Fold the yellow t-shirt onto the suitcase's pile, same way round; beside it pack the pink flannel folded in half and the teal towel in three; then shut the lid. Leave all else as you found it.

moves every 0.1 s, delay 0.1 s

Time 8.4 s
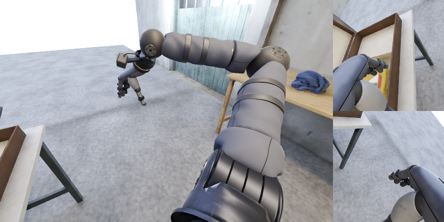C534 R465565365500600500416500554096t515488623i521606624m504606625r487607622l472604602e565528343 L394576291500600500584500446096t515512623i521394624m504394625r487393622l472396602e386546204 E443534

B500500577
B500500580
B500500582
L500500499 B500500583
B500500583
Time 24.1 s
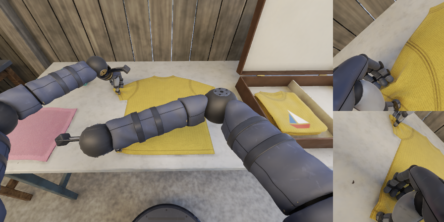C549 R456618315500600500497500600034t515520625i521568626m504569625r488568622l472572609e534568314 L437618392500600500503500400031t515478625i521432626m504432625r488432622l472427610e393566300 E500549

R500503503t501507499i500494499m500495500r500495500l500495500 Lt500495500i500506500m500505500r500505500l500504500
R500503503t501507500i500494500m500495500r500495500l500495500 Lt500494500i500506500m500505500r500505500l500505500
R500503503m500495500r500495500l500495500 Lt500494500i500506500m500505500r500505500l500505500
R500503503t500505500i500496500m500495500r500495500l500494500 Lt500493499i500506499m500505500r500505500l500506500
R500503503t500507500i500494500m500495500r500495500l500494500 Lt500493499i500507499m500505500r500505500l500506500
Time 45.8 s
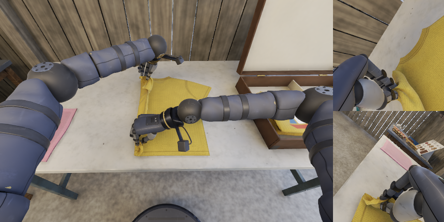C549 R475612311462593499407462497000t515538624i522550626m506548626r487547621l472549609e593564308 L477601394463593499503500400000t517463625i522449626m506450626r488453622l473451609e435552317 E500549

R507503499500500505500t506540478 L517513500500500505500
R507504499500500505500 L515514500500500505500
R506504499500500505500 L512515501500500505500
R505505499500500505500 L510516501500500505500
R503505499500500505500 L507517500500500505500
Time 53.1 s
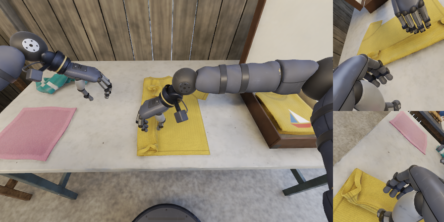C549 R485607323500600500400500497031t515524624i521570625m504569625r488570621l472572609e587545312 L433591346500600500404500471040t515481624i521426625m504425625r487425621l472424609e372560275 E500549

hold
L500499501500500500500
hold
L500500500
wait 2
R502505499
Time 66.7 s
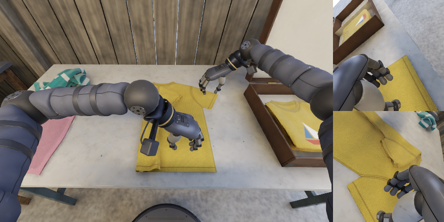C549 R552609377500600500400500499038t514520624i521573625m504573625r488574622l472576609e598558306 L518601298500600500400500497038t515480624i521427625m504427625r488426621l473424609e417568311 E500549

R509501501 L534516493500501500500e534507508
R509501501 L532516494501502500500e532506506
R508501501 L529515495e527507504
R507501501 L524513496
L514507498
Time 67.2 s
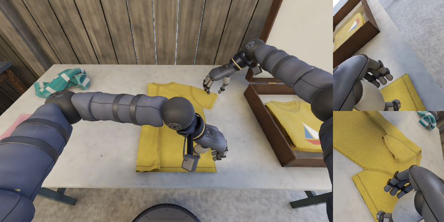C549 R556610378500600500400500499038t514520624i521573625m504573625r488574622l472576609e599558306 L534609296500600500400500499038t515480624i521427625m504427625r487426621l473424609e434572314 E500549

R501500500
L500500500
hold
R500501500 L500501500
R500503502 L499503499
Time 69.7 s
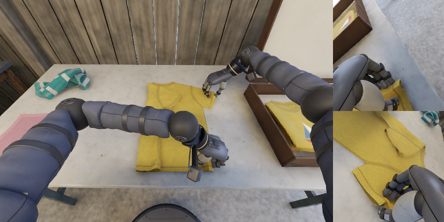C549 R555617380499600500400499499018t515529624i521563626m504563625r488563622l472564609e596561308 L534617294500600500400500500021t515473624i521438625m504438625r488435621l473436609e433577313 E500549

R498503500500500499500t500505500i500494500m500495500r500495500l500495500 Li500505500m500505500r500504500l500504500
R499503500t500505500i500494500m500495500r500495500l500495500 L498502500t500497501i500505500m500505500r500504500l500504500
R499503500t500505500i500494500m500495500r500495500l500494500 L497502500t500497501i500505500m500505500r500504500l500504500
R499503500t500505500i500493499m500495500r500495500l500494500 Lt500496501i500506500m500505500r500504500l500504500
R498504500t500505500i500493499m500495500r500495500l500494500 L498503501t500495500i500506500m500505500r500504500l500505500
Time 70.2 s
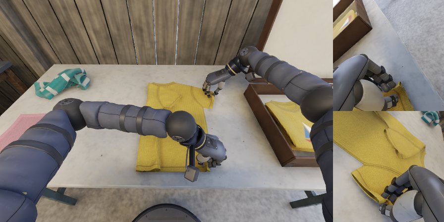C549 R554617380500600501400500499004t515536625i521554626m504555625r487555622l472556609e595561308 L533617294500600500400500500008t515468624i521445626m504445625r488442621l472442609e431577313 E500549

R498504500t500506500i500493499m500495500r500495500l500494500 L497503501t500494500i500506499m500505500r500504500l500505500
Rt500507500m500495500r500495500 Lt500493500i500506499m500506500r500505500l500505500
Rt500503499m500494500r500496500 Lt500493499r500505500l500505500
Rt501520493i499490497m500496498 Lt501490497i499507498m500504498r500507500
Rt504535484i498482492m501492495 Lt503473489i498515493m501508495
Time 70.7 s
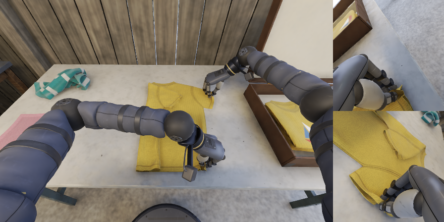C549 R553617380500600501400500499000t515537626i522550626m504549626r487548622l472549609e595561308 L532617294500600500400500500000t514464625i521450626m504451627r487449622l472450609e431577313 E500549

Rt506546474i497476488m501490493 Lt506460479i497523489m501512493
Ri497476487 Lt507457476i497525487m501513493
Ri498475487
Lm499514492
L500503500
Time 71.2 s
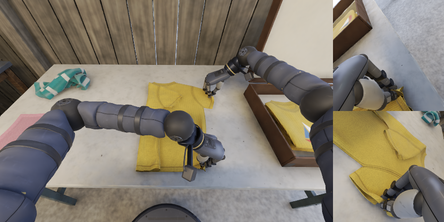C549 R553617380500600501400500499000t514541625i521551626m502548625r487547622l472549609e595561308 L532617294500600500400500500000t515463625i522450626m506450626r487453622l472451609e431577313 E500549

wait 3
Lm502512493
hold
R500501500
R499493500 L499499500500500498500
R497483500 L498495500500500496500
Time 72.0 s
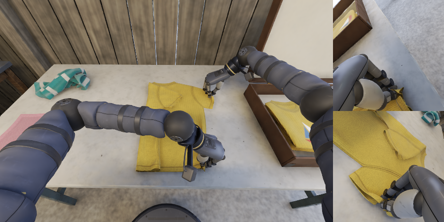C549 R553616379500600500400500499000t514541625i521551626m502548625r487547622l472549609e595560308 L532617294501600500400501500000t515462625i522450626m504452626r487453622l472451609e430577312 E500549

R494478500 L497493500500500495500
R490478500 L496493500500500496500
R487480500 L495494500500500496500
R485481500 L494494500500500496500
R482483500 L493495500500500496500
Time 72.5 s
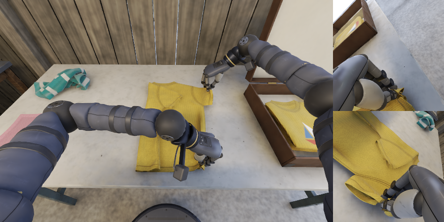C549 R546604379500600500400500499000t514541625i521551626m502548625r487547622l472549609e594555308 L530613294510600500400510500000t515462625i522450626m504452626r487453621l472451609e424578311 E500549

R479485500e493489504 L492496500499500496500
R477486500 L491496500499500496500
R475488500 L491496500500500496500
R474490500 L491497500500500496500
R473492500 L490498500500500496500
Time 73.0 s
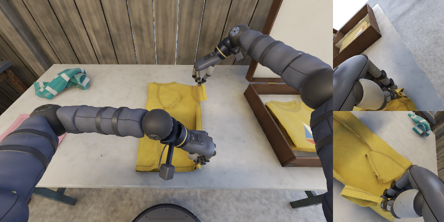C549 R533597379500600500400500499000t514541625i521551626m502548625r487547622l472549609e589551311 L525611294517599499401517500000t515462625i522450626m504451626r487453621l472451609e416579308 E500549

R471494500 L489498500500500496500
R470496500 L489499500500500496500
R471498500 L489500500500500496500
R471500500e484496505 L489500500500500496500
R471502500 L490500500500500496500
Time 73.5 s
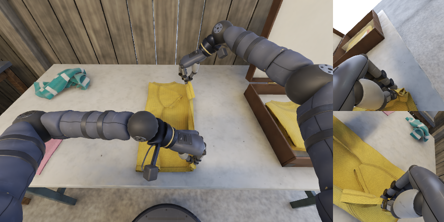C549 R519596379500600500400500499000t514541625i521551626m502548625r487547622l472549609e580550314 L520610294524597500403524500000t515462625i522450626m504451626r487453621l472451609e406581303 E500549

R472504500 L490501499500500496500
R474507500 L490501500500500496500
R475508500 L491502501500500496500
R476510500 L491503500500500496500
R479511500 L492503499500500496500
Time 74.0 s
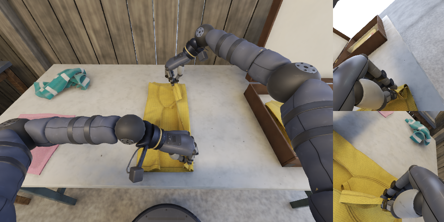C549 R503600379501600500400501499000t514541625i521551626m502548625r487547622l472549609e571552317 L515611294532595500405532500000t515462625i522450625m504451626r487453621l472451609e398582297 E500549

R482513500 L493503500500500495500
R484514500 L494504500499500496500
R487516500 L495504500499500496500
R490516500e491506501 L496504500500500496500
R493517500e494505500 L497505500500500496500
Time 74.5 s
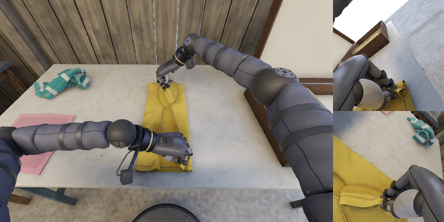C549 R496607379500600500400500499000t514541625i521551626m502548625r487547622l472549609e564556318 L512613294539592499408539499000t514462625i522450625m504451626r487453621l472451609e392584291 E500549

R496515500 L498504500500500496500
R498510500 L499503500
R499503500
hold
hold
hold
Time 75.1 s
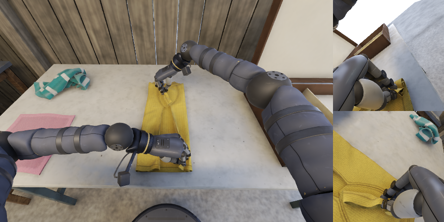C549 R495612379500600500400500499000t514541625i521551626m502548625r487547622l472549609e563558318 L512614294542591499409542499000t514462625i522450625m504451626r487453621l472451609e390584290 E500549

hold
hold
L501500500
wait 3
R498504500t506539478i497477489m503492495r500501500l500501500 L500500500500500502500t506462479i497522489m501510493r500499500l500499500
R495507500t503520490i499493497m502501498r499508501l499507501 L500500500500500505500t503479490i499507496m500499497r499491501l498493501
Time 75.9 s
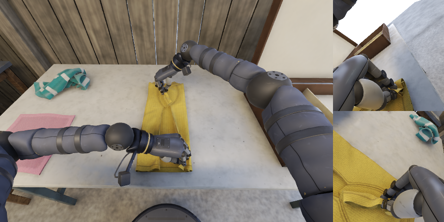C549 R494613379500600500400500499000t515541625i522551626m503549625r487548622l472550609e562558318 L512614294540592500408540499000t514462624i521450626m503451626r487452621l472450609e391584290 E500549

R493506500500501500500t501495498i500510499m501514500r499517501l499518501 L500500500500500506500t501503499i500487501m500489499r499484501l499484501
R493502500500502500500t500483500i499517500m500520501r500519501l500519500 L500500500500500506500t501515500i499482500m501485500r500481500l500482500
R493501500500503500500t501479501i499518499m501519501r501512499 L499500500500500506500t501518501i499481500m501484500
R492500500500503500500t500484501m501510500r501508499l501506499 L498500500500500505500i499489499m500487500r501492499l501492499
R492500499500503500500t500495500i500504500m500502500l501504499 L498500499500500505500t500505500i500497499m500494500l501495500
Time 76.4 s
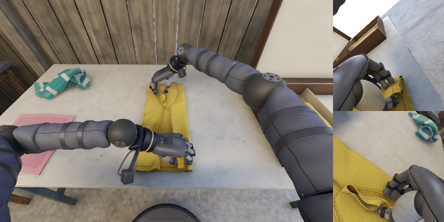C549 R491614379500600500400500503031t515524624i521570625m504570625r488567622l472569610e560559318 L511614294531595499405531499030t515476624i521430626m504432625r487432622l472431609e394582294 E500549

R491500499500503500500i500499500 L497500499500500506500r500498500
R492500500500503500500 L497500500500500506500t500499500i500501500
R492500499500503500500 L497500500500500506500
R491501499500504500500 L496500500500500506500
R490501499501504500500 L495500500500500506500
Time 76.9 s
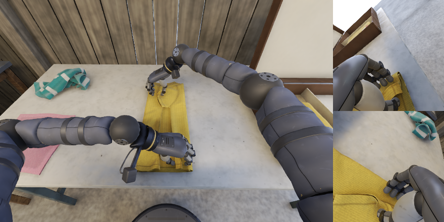C549 R485614379500600500401500510031t515524624i521569625m504570625r488570622l472572609e558559318 L509614294519598499402519499030t515476624i521431625m504430625r487430621l473428609e396579297 E500549

R490500499501503500500 L493500500500500506500
R490499499500503500500 L491500499500500505500
R490500498500503500500 L490500499500500505500
R490500498500503500500 L488500500500500506500
R489500499500503500500 L487501500500500506500e494489500
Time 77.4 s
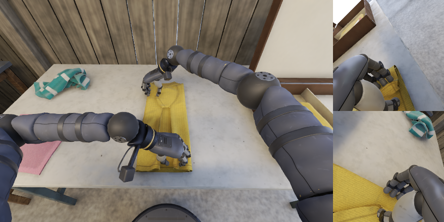C549 R480614378501600500401501516031t515524624i521569625m504570625r488570622l472572609e556558318 L503615294509600499400509499030t515476624i521431625m504430625r487430621l473428609e395576298 E500549

R489500499500503500500 L485501499500500506500
R488500498500503500500 L484500499500500506500
R488499498500503500500 L484499499500501506500
R491490499500504500500e497489500 L487492500
R494480499500506501500 L489484500500500501500
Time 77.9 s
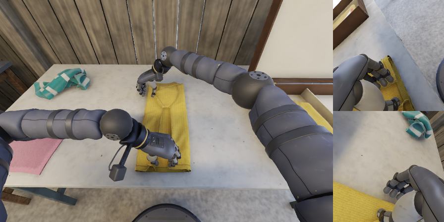C549 R475613377501600500402501522031t515524624i521569625m504570625r488570622l472572609e553556318 L495614293500600499400500500030t515476624i521431625m504430625r487430621l473428609e391570296 E500549

R498475499500508501500 L488479500500499500500
R503475499500510500500 L484478500500497500500
R508475499500512500500 L480478501500496500500
R512476498500513500500 L477478502500495500500
R518477497500514500500e523473496 L475479503500494500500
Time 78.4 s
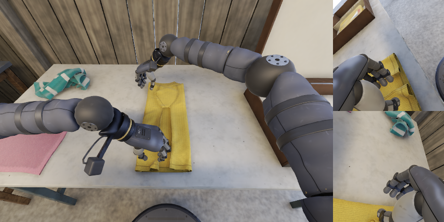C549 R478598376500600500410500543031t515524624i521569625m504570625r488570622l472572609e560545318 L484600294501600500400501493030t515476624i521431625m504430625r487430621l473428609e382563289 E500549

R523479497500513500500e525473494 L473482504500494501500
R528483496500513500500e528476492 L471485505500495501500
R531488496500512500500e529480491 L471487505499495500500
R531492496500510500500 L474490505499496500500
R528495496500508500500 L478493505500496500500
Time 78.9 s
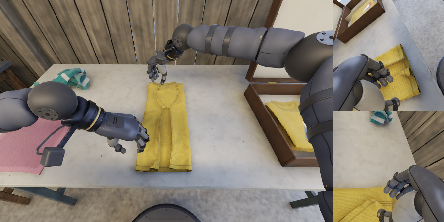C549 R492591375500600501420499560031t515524624i521569625m504570625r488570622l472572609e575533314 L470594296501600499401500484030t515476624i521431625m504430625r487430621l473428609e370557274 E500549

R517499498499505500500 L486497503
R506499500
hold
hold
R504500500500502500500t500496500i500505500m500504500r500505500l500504500 L501500512500497500500t500505500i500495500m500495500r500495500l500495500
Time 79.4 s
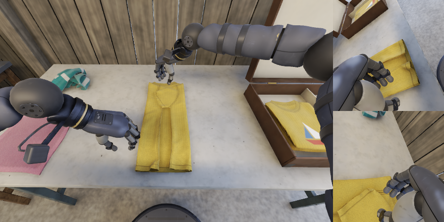C549 R496590374500600500423500564031t515524624i521569625m504570625r488570622l472572609e579532312 L467593297501600500402501482030t515476624i521431625m504430625r487430621l473428609e368557269 E500549

R509500501500503501500t500493500i500508500m500507500r500508500l500507500 L502500523499493499500t500507500i500492500m500493500r500492500l500493500
R512501502500504502500 L503501529499491498500
R513502502500505502500m500504500 L503501532499490498500
R513502503500505502500i500501500r500501500 L503501534500489498500i500499500e507499512
R514502504499506502500e509498496 L503501536500488498500
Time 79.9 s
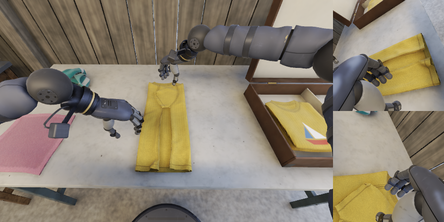C549 R502591375497600500429498570045t515517624i521577625m504577625r488578622l472579609e584532310 L468593312504600498406503466044t515483624i521423625m504424625r487422622l472421610e371557275 E500549

R514503505499506502500e508497496 L504500539499488498500
R514503506500506503500 L504501540499487498500
R513505507500507503500 L504502542500486498500
R513505508499507503500 L504502543500486497500
R512505509499507502500 L504503544499486497500
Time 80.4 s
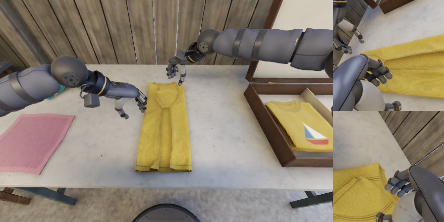C549 R510593379491600499439495579045t515517624i521577625m504577625r488578622l472579609e588532309 L470594337509600498419506442045t515483624i521423625m504424625r487422622l472421609e377559284 E500549

R511506509500507502500 L504503545499485497500
R509507509500507503500 L505503545500485497500
R507507510499507503500 L505503545500485498500
R505507511499507502500 L505504545499485499500
R503507511499508501500 L505505545499486499500e523500521
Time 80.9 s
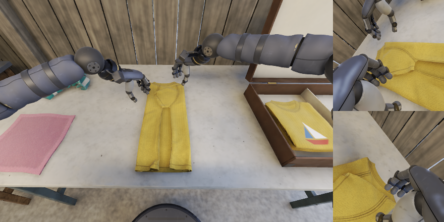C549 R514597384487599500449494586045t515517624i521577625m504577625r488578622l472579609e589535309 L473596360513599498437507423045t515483624i521423625m504424625r487422622l472421609e387561295 E500549

R502509512499508501500 L505507544499488500500e524499520
R502510514498507500500 L505509542498488500500e526500520
R502512515498507500500 L506512540498488500500e527501519
R501512515498507500500 L505514539498489500500
R501512515499506500500 L505513537499490500500
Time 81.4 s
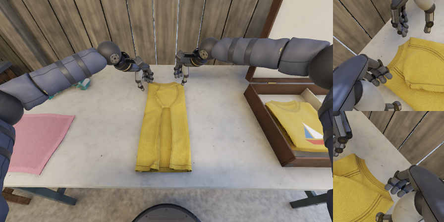C549 R515602392486599498462497592045t515517624i521577625m504577625r488578622l472579609e583537312 L476602382514599497455504411045t515483624i521423625m504424625r487422622l472421609e401561305 E500549

R500513515499506500500 L505514535499490501500
R501512515499506500500 L505514532499490501500
R501511514499505499500 L505514529499491500500
R500510513499505499500e484505505 L504513527499492500500
R499510511499504500500 L503511523499494501500
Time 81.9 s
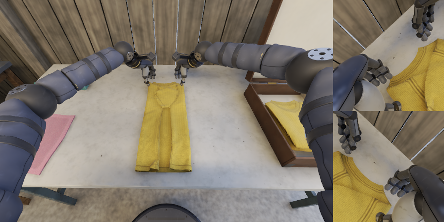C549 R515609400487599497472499596045t515517624i521577625m504577625r488578622l472579609e575542315 L478610401514599496472500404045t515483624i521423625m504424625r487422622l472421609e418564312 E500549

R500505507 L502506514500496501500
R501501503500501500500
hold
R499500499
hold
